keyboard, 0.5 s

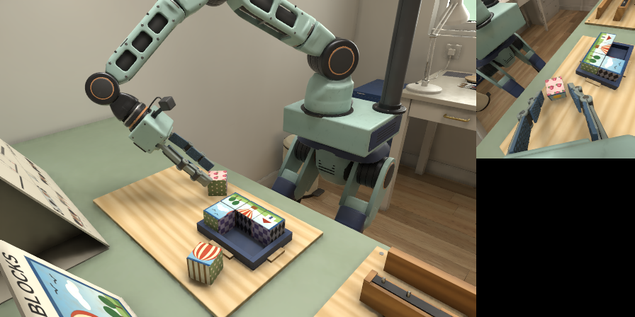R -90 383 683, 71 71 0, 0 0 -100, 61. Base. Camera 453, -1 46 89, 100 2 0

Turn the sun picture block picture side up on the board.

> d8 f20 w1 x28
